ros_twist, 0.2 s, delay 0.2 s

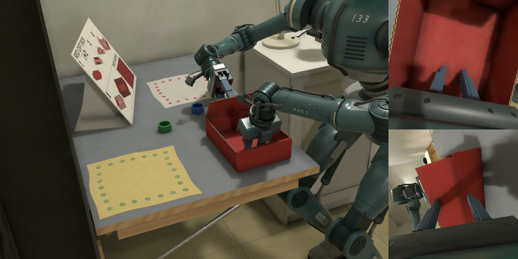R 421 -142 870, 10 88 -46, -6 -46 -89, 58. L 439 20 798, -4 -36 -93, -99 10 0, 30. Base. Camera 1049 950 1488, -36 -79 -49, -89 45 -7

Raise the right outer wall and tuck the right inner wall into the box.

right_twist: {linear: {x: 0.001, y: 0.025, z: -0.011}, angular: {x: -0.25, y: 0.02, z: 0.00}}
right_gripper: {position: 0.058}
left_twist: {linear: {x: 0.000, y: 0.000, z: 0.000}, angular: {x: 0.00, y: 0.00, z: 0.00}}
left_gripper: {position: 0.030}
cmd_vel: {linear: {x: 0.000, y: 0.000}, angular: {z: 0.00}}
